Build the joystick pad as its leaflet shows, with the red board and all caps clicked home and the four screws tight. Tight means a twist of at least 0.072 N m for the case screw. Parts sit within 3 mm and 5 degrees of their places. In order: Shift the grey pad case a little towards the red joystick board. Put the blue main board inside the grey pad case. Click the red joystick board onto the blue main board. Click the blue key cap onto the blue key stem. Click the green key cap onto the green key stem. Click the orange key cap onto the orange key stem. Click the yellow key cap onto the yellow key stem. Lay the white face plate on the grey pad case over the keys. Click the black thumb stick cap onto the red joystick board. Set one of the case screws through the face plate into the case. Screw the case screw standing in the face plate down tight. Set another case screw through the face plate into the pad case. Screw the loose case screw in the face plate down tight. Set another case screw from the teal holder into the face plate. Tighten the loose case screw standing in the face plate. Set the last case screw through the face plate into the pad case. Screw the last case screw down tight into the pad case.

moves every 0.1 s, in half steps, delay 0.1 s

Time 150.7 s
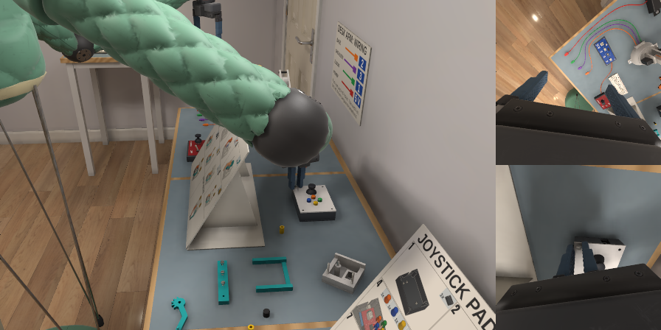C529 R539666517500600500590500544015e518565401 L465598670501600502571501429110e358590619

R498496499500410500500
R498496500500396500500
R498494500500392500500e515484521
R498494500500392500500
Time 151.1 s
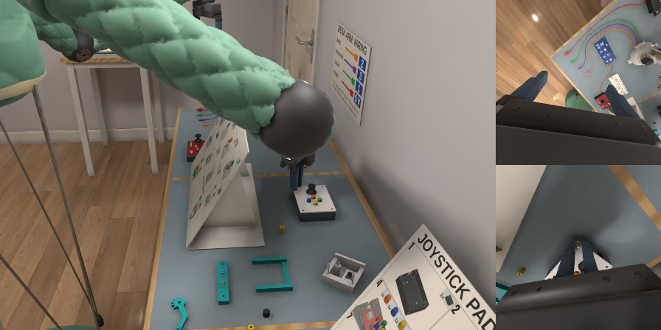C529 R539666517500600500537500593015e521561402 L465598670501600502571501429110e358590619

R498496499500392500500
R496496499502394500500
R496496501502392500500e512486522
R496496501500392500500
